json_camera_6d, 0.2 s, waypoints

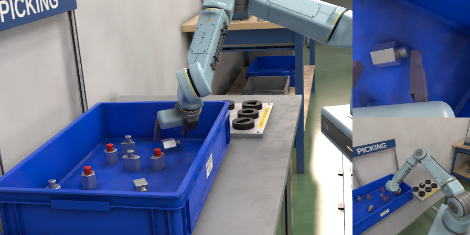R 18 41 1479, -14 66 74, 93 -17 32, 70. Base. Camera 542, -8 -95 -30
{"arm": {"position": [0.018, 0.041, 1.479], "rotation": [-0.333, -0.734, 0.592, 0.933, -0.165, 0.320], "gripper": 0.070}, "base": [0.000, 0.000, 0.000]}

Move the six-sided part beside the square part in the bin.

{"arm": {"position": [0.013, 0.062, 1.491], "rotation": [-0.331, -0.741, 0.584, 0.933, -0.164, 0.320], "gripper": 0.070}, "base": [0.000, 0.000, 0.000]}
